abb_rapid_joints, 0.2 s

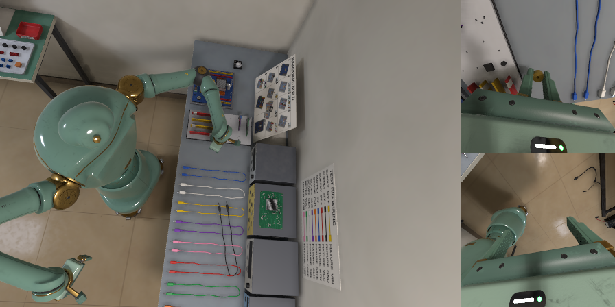R joints 38 143 -29 124 159 -85 25, 300 -458 276, 0 0 -100, 0 -100 0, 110. L joints 93 53 -83 103 119 -109 81, 517 270 84, 1 0 -100, -7 -100 0, 20. Torso joints 231. Base. Camera 602 -193 1371, -1 34 -94, 90 42 14
T_ROB_R: MoveAbsJ [37.8,143.2,-29.4,124.1,158.5,-84.5,25.1], vmax, fine, tool0;
T_ROB_R: g_MoveTo 110.0;
T_ROB_L: MoveAbsJ [92.6,52.8,-83.1,103.2,118.6,-109.2,81.3], vmax, fine, tool0;
T_ROB_L: g_MoveTo 19.6;
Set_torso [231.4];
Set_base [0.0,0.0,0.0];

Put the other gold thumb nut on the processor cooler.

T_ROB_R: MoveAbsJ [37.8,143.2,-29.4,124.2,158.5,-84.5,25.2], vmax, fine, tool0;
T_ROB_L: MoveAbsJ [93.4,61.4,-83.8,105.2,119.6,-108.0,89.5], vmax, fine, tool0;
T_ROB_L: g_MoveTo 9.8;
